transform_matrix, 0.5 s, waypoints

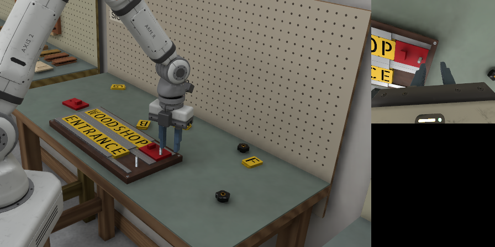R 331 -362 72, 1 -1 -100, -35 -94 0, 32. Base. Camera -721 -470 651, 90 6 -43, 9 -99 6
matrix: 0.937 -0.348 0.012 0.331 -0.348 -0.938 -0.005 -0.362 0.013 0.001 -1.000 0.072; gripper: 0.032
base: 0.000 0.000 0.000

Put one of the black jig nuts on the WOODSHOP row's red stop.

matrix: 0.940 0.340 0.008 0.239 0.340 -0.940 -0.007 -0.467 0.005 0.009 -1.000 0.069; gripper: 0.044
